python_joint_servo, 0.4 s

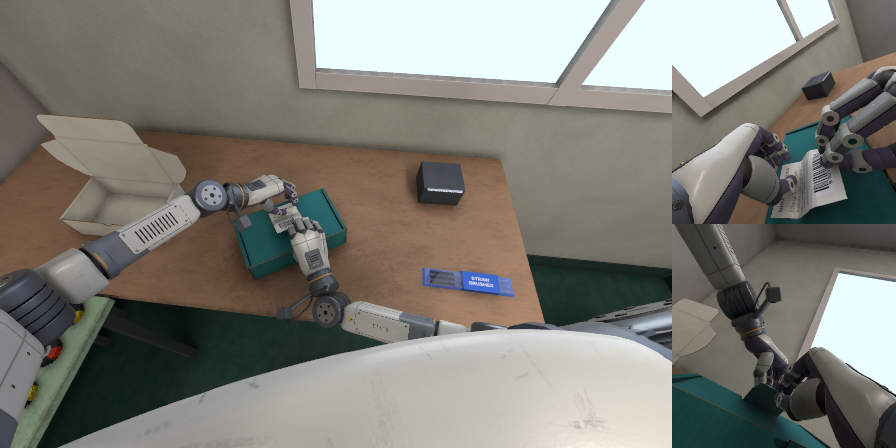R joints 7 16 -60 84 -108 -56 127, 510 -2 116, 91 19 -35, 36 0 93, 0, tips 14 40 124, 20 54 126, 3 56 125, -12 50 120, -27 52 109. L joints 53 28 -79 73 104 -25 -43, 591 -2 97, 6 -36 -93, -48 81 -34, 21, tips 15 -30 124, 21 -65 125, 4 -66 125, -12 -66 121, -27 -68 109. Torso joints 771. Base. Head -14 57. Camera 116 -17 718, 53 -13 -84, -24 -97 0
right.servo_j([0.129, 0.278, -1.041, 1.458, -1.884, -0.974, 2.216])
right.gripper.move(0.000)
right.move_thumb(0.014, 0.040, 0.124)
right.move_index(0.020, 0.054, 0.126)
right.move_middle(0.003, 0.056, 0.125)
right.move_ring(-0.012, 0.050, 0.120)
right.move_little(-0.027, 0.052, 0.109)
left.servo_j([0.926, 0.489, -1.381, 1.281, 1.819, -0.431, -0.758])
left.gripper.move(0.021)
left.move_thumb(0.015, -0.030, 0.124)
left.move_index(0.021, -0.065, 0.125)
left.move_middle(0.004, -0.066, 0.125)
left.move_ring(-0.012, -0.066, 0.121)
left.move_little(-0.027, -0.068, 0.109)
torso.move(0.771)
base.move(0.000, 0.000, 0.000)
head.move(-0.248, 0.999)

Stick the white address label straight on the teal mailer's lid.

right.servo_j([0.112, 0.286, -1.007, 1.522, -1.801, -0.889, 2.118])
right.gripper.move(0.056)
right.move_thumb(0.016, 0.004, 0.122)
right.move_index(0.021, 0.077, 0.125)
right.move_middle(0.003, 0.077, 0.125)
right.move_ring(-0.012, 0.073, 0.122)
right.move_little(-0.028, 0.075, 0.110)
left.servo_j([0.918, 0.485, -1.376, 1.272, 1.826, -0.434, -0.773])
left.gripper.move(0.025)
left.move_thumb(0.015, -0.026, 0.125)
